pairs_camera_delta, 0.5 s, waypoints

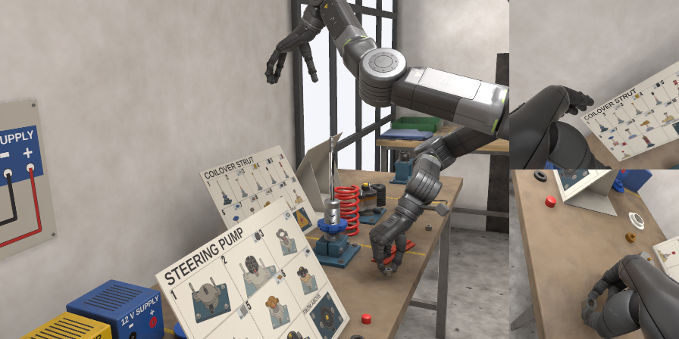R 336 249 1211, 5 97 23, -95 11 -28, 3, tips 15 34 124, 15 61 125, 6 44 65, -10 41 58, -21 40 53. L 105 -245 1294, 5 97 23, 88 7 -47, 96, tips 15 12 123, 21 -106 124, 4 -106 125, -13 -107 122, -28 -104 102. Base. Camera 567, -5 -97 -23

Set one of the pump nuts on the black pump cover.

R: position x=-4 y=-112 z=+40 rotation rx=-0.4 ry=-9.2 rz=-2.1 grip=-3 thumb thumb_x=+1 thumb_y=+13 thumb_z=-4 index index_x=+2 index_y=-13 index_z=-4 middle middle_x=+0 middle_y=+1 middle_z=-3 ring ring_x=-1 ring_y=+3 ring_z=-2 little little_x=+0 little_y=+1 little_z=-2 | L: position x=+0 y=+0 z=+0 | base forward=+0 left=+0 turn_left=+0.0
